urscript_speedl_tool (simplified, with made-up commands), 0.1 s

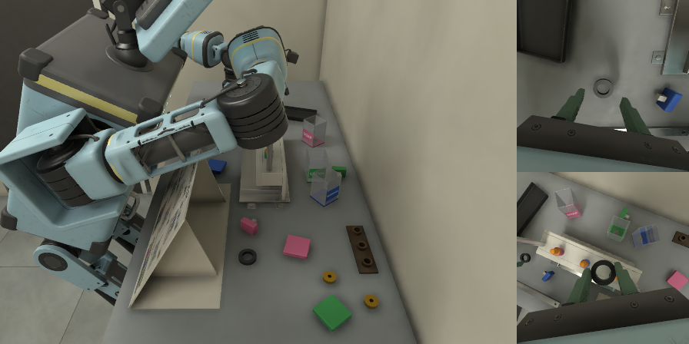R 47 459 872, 28 94 20, 59 0 -81, 41. L -85 631 1221, 0 100 0, -26 0 -97, 64. Base. Camera 690, 0 60 80, 100 0 0

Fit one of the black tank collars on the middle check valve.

right: speedl(in_tool([0.013, -0.138, 0.156, 0.40, 0.09, -1.00]), a=5)
right: rq_move(178)
left: speedl(in_tool([0.000, 0.000, 0.000, 0.00, 0.00, 0.00]), a=5)
left: rq_move(106)
set_base([0.000, 0.000, 0.00])
